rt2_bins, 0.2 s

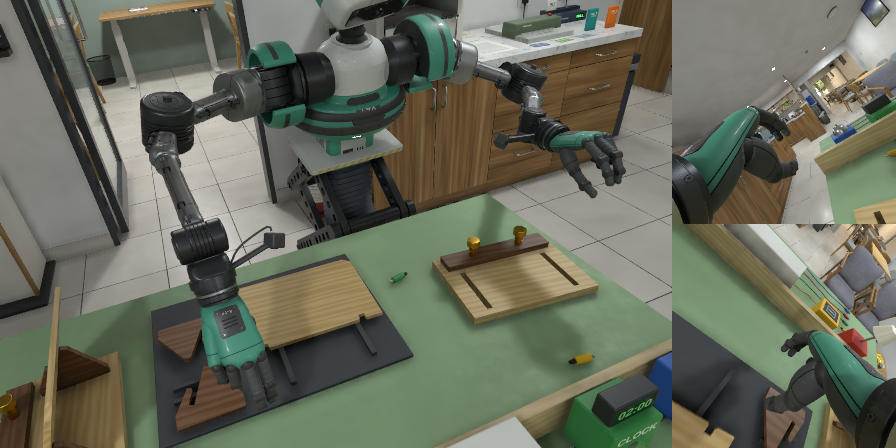R 626 -466 98, -13 0 -99, 99 2 -13, 78, tips 15 1 125, 24 93 125, 7 93 125, -10 41 66, -21 39 59. L 621 230 210, 79 -5 -62, -62 5 -79, 40, tips 15 -19 125, 24 -74 126, 7 -74 125, -10 -40 66, -22 -39 59. Base. Camera 1116 -506 665, -77 31 -55, 42 90 -8

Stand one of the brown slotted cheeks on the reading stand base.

0 128 128 128 128 128 128 50 128 128 128 128 128 128 128 128 128 128 128 128 128 128 128 128 128 128 128 128 128 149 128 128 128 128 128 128 128 128 128 128 128 128 128 128 128 128 127 127
